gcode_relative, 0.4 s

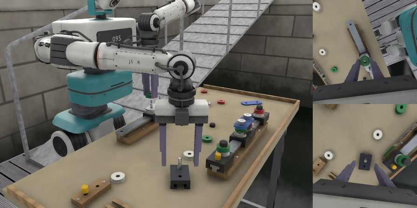R 608 -274 66, 0 0 -100, 84 55 0, 74. L 336 -33 140, 0 0 -100, -96 27 0, 36. Base. Camera 930 -832 463, -54 77 -34, 82 58 -1

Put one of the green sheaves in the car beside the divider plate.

T1 G91 G1 X-0.1 Y0.3 Z-39.6
T2 G91 G1 X1.2 Y4.3 Z-19.5 A0.0 B0.0 C0.0 S26.6
